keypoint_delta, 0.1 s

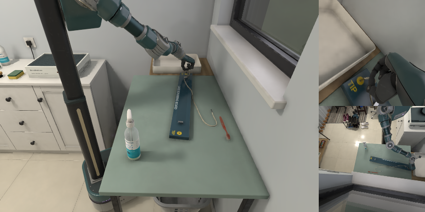R 197 585 1246, 6 100 4, 94 -7 34, 0, tips 18 40 107, 19 51 108, 7 45 65, -10 42 57, -22 41 52. Base. Camera 638, 0 58 81, 100 1 0

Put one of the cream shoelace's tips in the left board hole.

R499502500497501498505500501t500505497i501496497m500500500r500500500l500500500 B500500500
